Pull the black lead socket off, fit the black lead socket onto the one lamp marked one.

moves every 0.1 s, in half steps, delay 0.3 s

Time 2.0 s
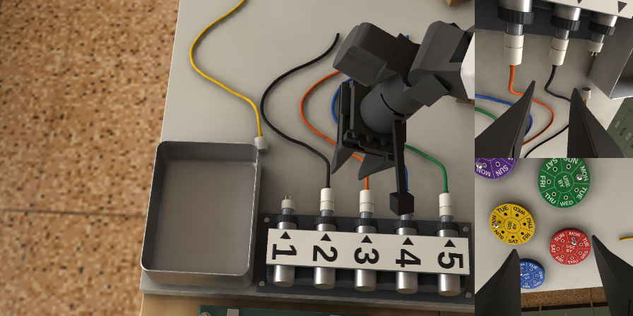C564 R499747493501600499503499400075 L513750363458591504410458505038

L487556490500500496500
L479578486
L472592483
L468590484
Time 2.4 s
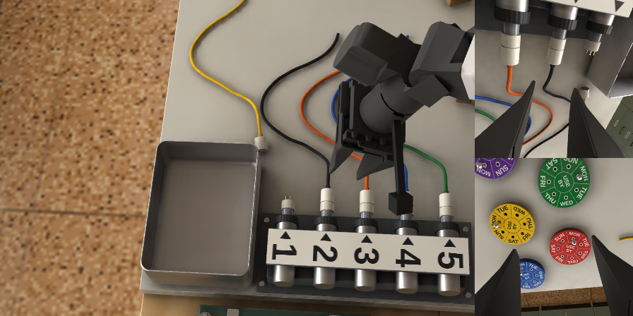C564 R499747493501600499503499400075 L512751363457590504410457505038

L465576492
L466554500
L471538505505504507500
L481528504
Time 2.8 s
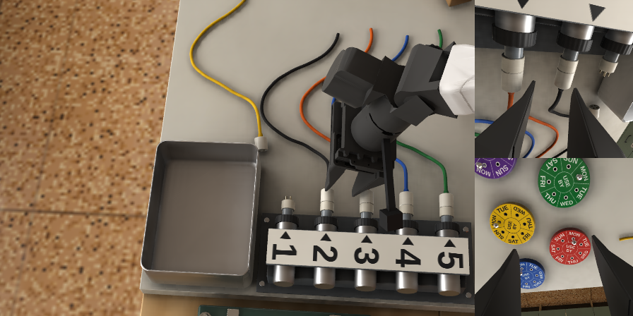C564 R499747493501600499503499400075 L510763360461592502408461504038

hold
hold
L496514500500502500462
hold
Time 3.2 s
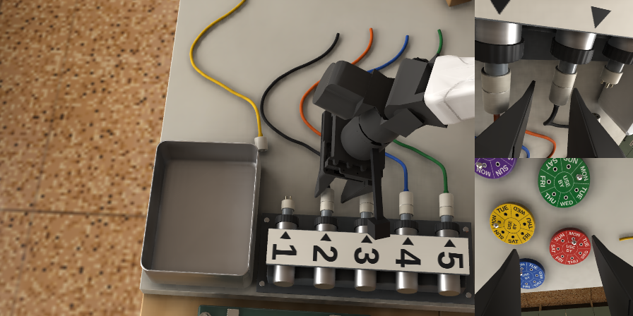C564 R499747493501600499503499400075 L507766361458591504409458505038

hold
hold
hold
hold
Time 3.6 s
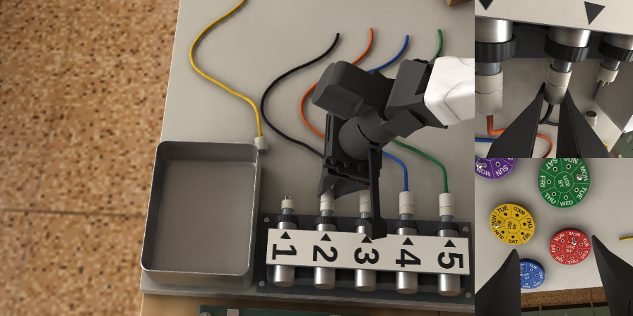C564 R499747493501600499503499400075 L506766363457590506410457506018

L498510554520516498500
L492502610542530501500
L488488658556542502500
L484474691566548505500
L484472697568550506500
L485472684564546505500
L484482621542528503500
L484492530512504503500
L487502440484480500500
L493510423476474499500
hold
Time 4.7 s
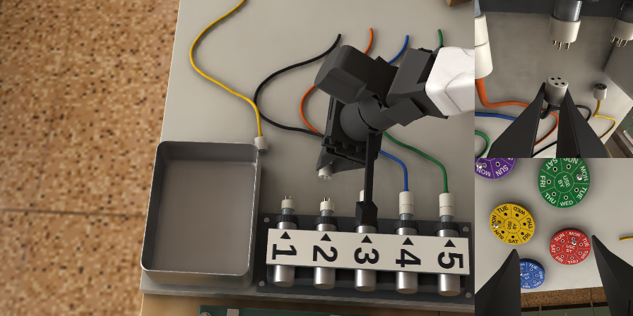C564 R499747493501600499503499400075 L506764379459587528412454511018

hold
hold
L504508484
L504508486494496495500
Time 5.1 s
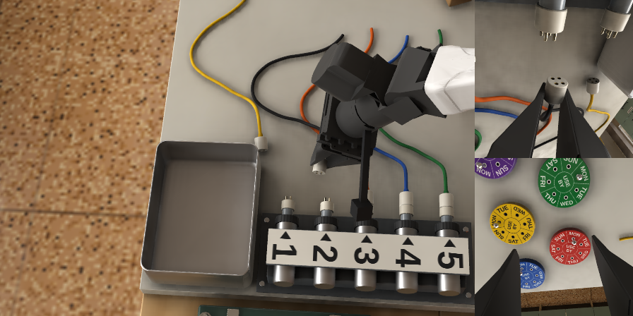C564 R499747493501600499503499400075 L504764372455588518412454507018

L501508490
L487506494494494495500
L470504497494492495500
L449504490488488497500
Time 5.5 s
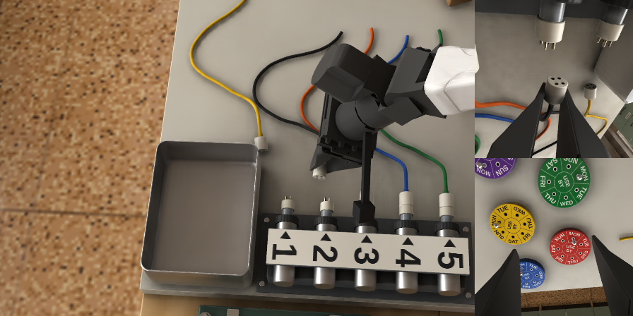C564 R499747493501600499503499400075 L504764371455588517412453507018

L432500480482484498500
L429500468480484500500
L436502457480486500500
L452502460486490498500
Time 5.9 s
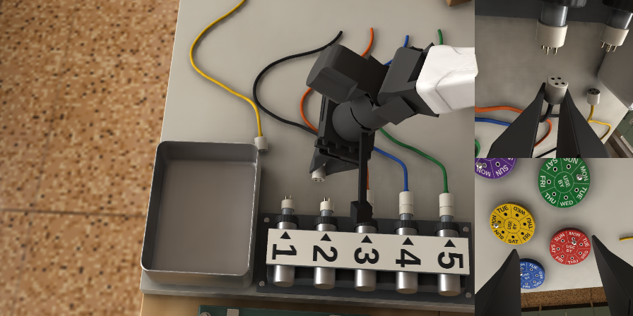C564 R499747493501600499503499400075 L500765371457589513410456507018

L465500472492496499500
hold
hold
L486498496
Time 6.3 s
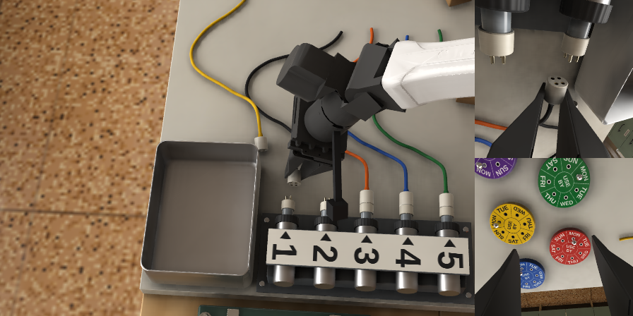C564 R499747493501600499503499400075 L493766368457590506410456504018

hold
L491500495498500500500
L496498485496498500500
L500498478492496499500
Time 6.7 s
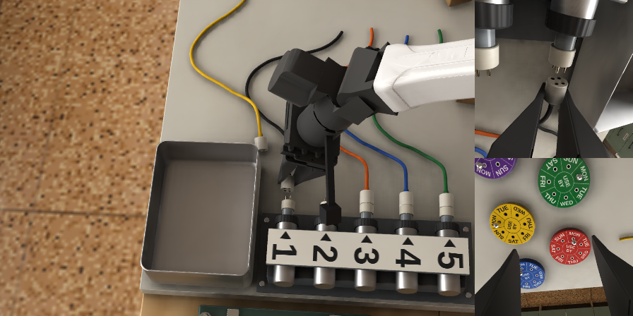C564 R499747493501600499503499400075 L492766367456590506410456505018

L503498472490496499500
L504498468488496499500
L504498462486494498500
L507498455484492496500
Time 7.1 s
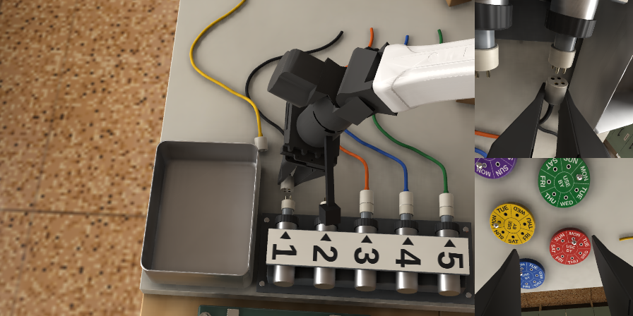C564 R499747493501600499503499400075 L492766367456590505410456505018

L511498437478488496500
L514496427474484495500
L514496425472484495500
hold
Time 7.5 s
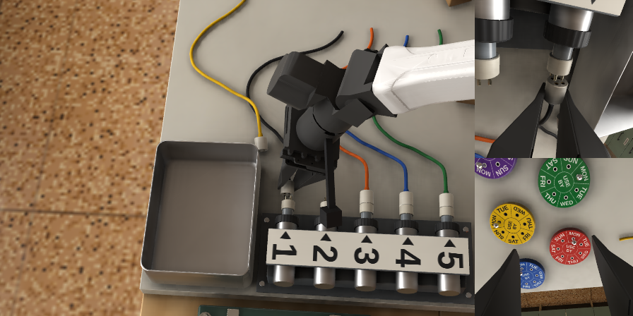C564 R499747493501600499503499400075 L492766364456590502410456504018

hold
L510498467486492496500
L508498499496496500500
L507498509498498500500
L507498509
L505498509
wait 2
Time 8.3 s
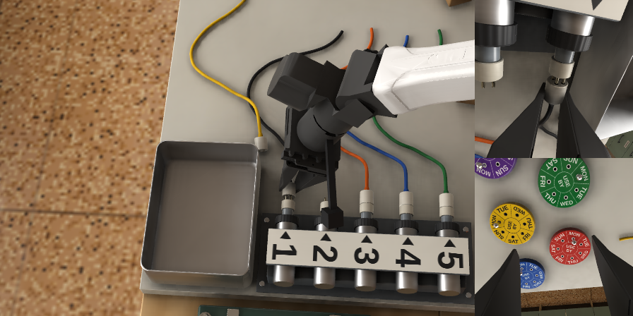C564 R499747493501600499503499400075 L493766365457590501410457505018

L500498500500498502500
L496498496
L495498487498498502500
L498498478494496499500
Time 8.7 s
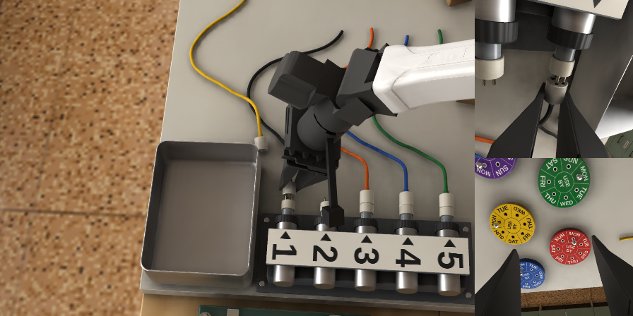C564 R499747493501600499503499400075 L493766365457590501410457504018

L502498460486490498500
L507496442480486498500
L507496440478486498500
hold
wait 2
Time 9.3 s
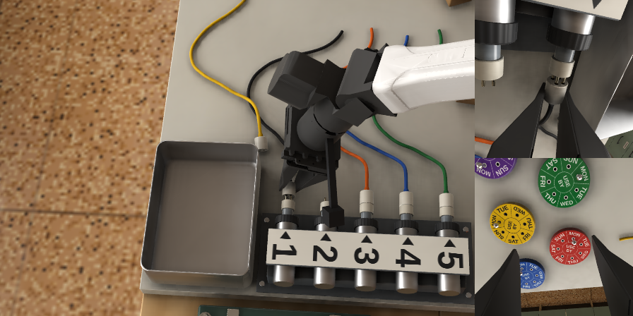C564 R499747493501600499503499400075 L492766364457590500410457504018

hold
hold
hold
L517490399470480499500
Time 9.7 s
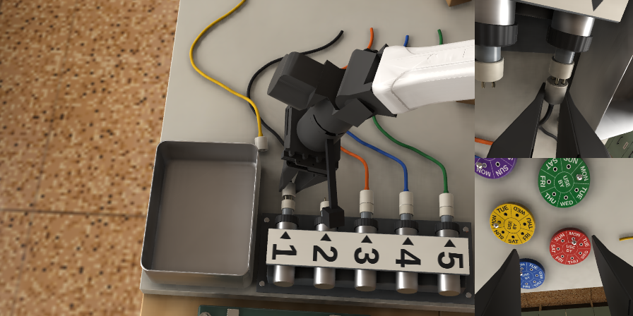C564 R499747493501600499503499400075 L492766363457590500410457504018

L527484354460472498500
L539476315446462496500
L548472288434456493500
L550470286430452492500
L552470290
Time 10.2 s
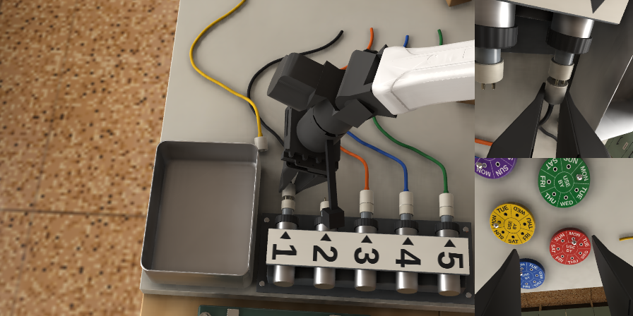C564 R499747493501600499503499400075 L492766362457590500410457504018

hold
hold
L534482361450468496500
L519490422472484499500
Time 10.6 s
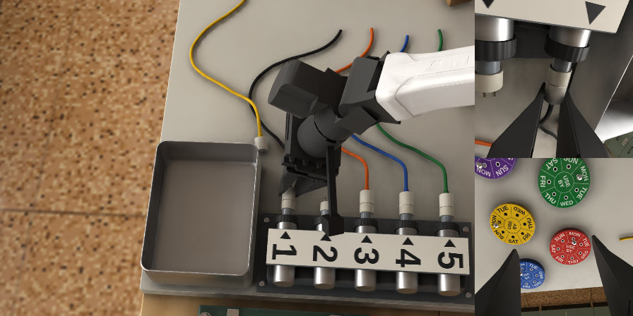C564 R499747493501600499503499400075 L492765361456590501410456504018

L508494483492500501500
L502496532510512503500
L500494556520518502500
L499494564522522502500
L499494542516516502500
L500494516508508503500
L499494508506506503500
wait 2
L499494506504504502518
L499490506502502502500
L506472503502500504500
L512448499499496506500
L525418497
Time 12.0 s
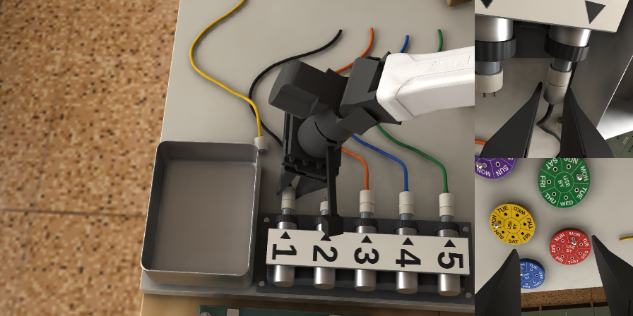C564 R499747493501600499503499400075 L492766363456590505410456505036

L539392496
L549374495
L553368496498498504539
L553386494
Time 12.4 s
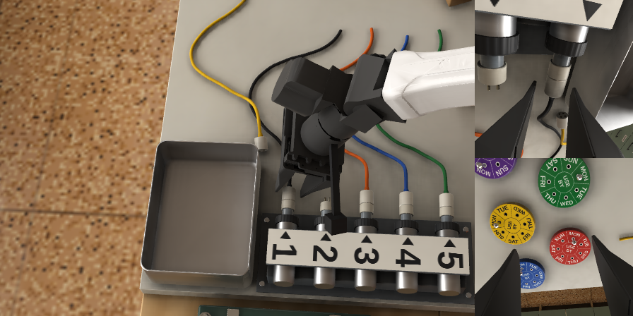C564 R499747493501600499503499400075 L494761363455589504411455505036

L549412491
L541446493
L531470491
L521482494
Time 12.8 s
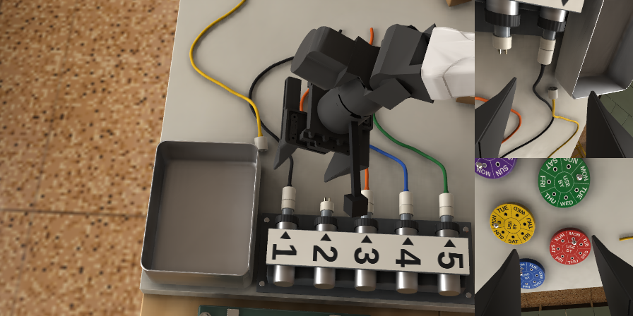C564 R499747493501600499503499400075 L499744363451587505413451504075

L512484497498498498500
hold
hold
hold
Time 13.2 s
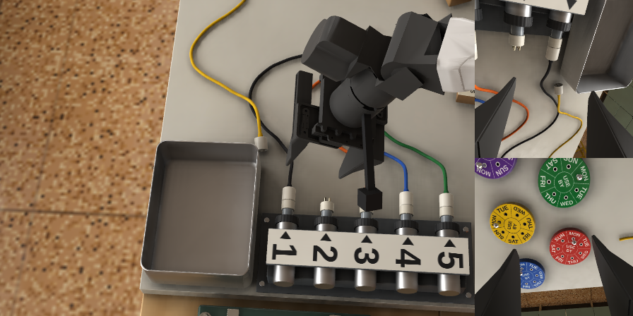C564 R499747493501600499503499400075 L503743362456590503411455505075

hold
hold
hold
hold
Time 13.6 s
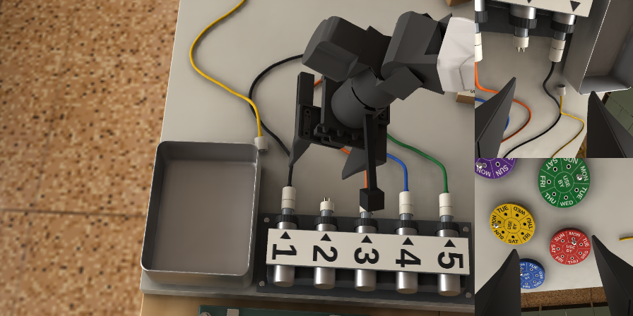C564 R499747493501600499503499400075 L503743362456590503410456505075

hold
hold
hold
hold
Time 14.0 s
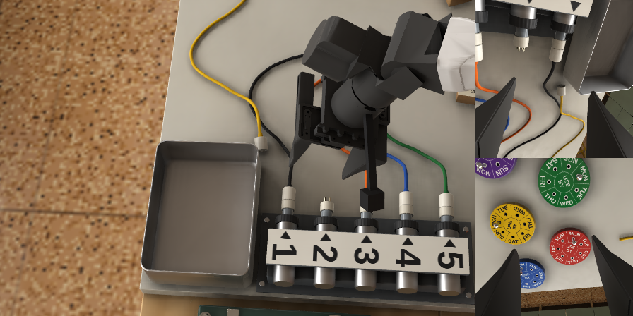C564 R499747493501600499503499400075 L503743362456590503410456505075

hold
hold
hold
hold
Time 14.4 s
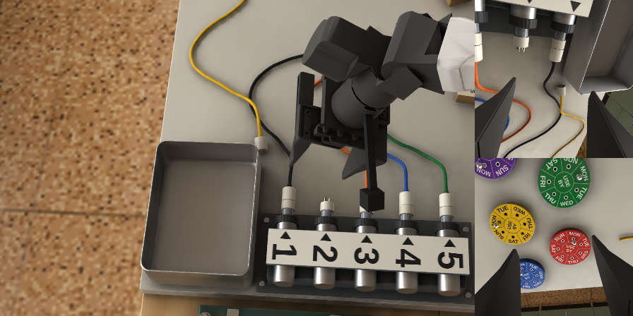C564 R499747493501600499503499400075 L503743362456590503410456505075

done
